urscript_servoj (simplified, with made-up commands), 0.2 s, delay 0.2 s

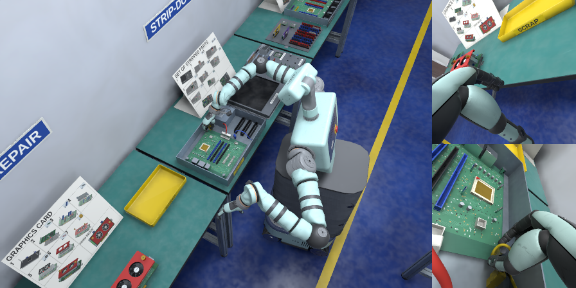R joints 103 43 -85 86 98 -51 30, 602 9 26, 0 -1 -100, 61 80 -1, 11, tips 13 23 104, 13 56 105, 5 36 60. L joints -44 68 72 138 100 -96 78, 318 488 113, 0 0 -100, -87 -50 0, 81, tips 13 10 103, 18 -89 104, 3 -90 105. Torso joints 143. Base. Camera 81 1095 1511, 24 -54 -80, -94 -33 -6
right: servoj([1.7931, 0.7507, -1.4896, 1.5057, 1.7128, -0.8828, 0.5255])
right: rq_move(220)
right: set_thumb([0.013, 0.023, 0.104])
right: set_index([0.013, 0.056, 0.105])
right: set_middle([0.005, 0.036, 0.060])
left: servoj([-0.7599, 1.1873, 1.2613, 2.4060, 1.7467, -1.6768, 1.3567])
left: rq_move(0)
left: set_thumb([0.013, 0.010, 0.103])
left: set_index([0.018, -0.089, 0.104])
left: set_middle([0.003, -0.090, 0.105])
set_torso([0.143])
set_base([0.000, 0.000, 0.0000])

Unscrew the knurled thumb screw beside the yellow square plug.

right: servoj([1.9724, 0.6452, -1.6838, 1.6003, 1.4410, -1.2384, 1.7997])
right: rq_move(219)
right: set_thumb([0.013, 0.022, 0.104])
right: set_index([0.012, 0.057, 0.105])
right: set_middle([0.006, 0.036, 0.062])
left: servoj([-0.7601, 1.1884, 1.2640, 2.4052, 1.7490, -1.6777, 1.3570])
set_base([0.000, 0.000, -0.0004])
